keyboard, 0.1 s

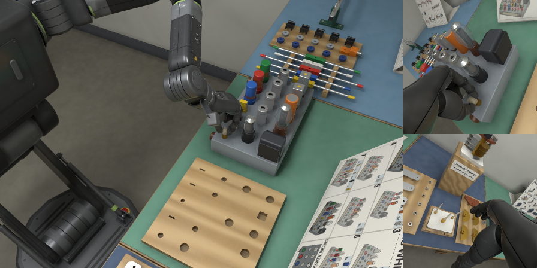R -329 560 99, 0 100 0, 72 0 -70, 96, tips 15 -12 123, 21 106 124, 4 106 125, -13 107 122, -28 104 102. L 59 735 627, 0 100 1, -89 0 -46, 0, tips 8 -36 125, 23 -54 126, 7 -44 72, -10 -41 64, -22 -41 58. Base. Camera 807, 0 77 64, 100 1 0

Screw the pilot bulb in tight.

L> thumb -2 2 0 index 3 -2 0
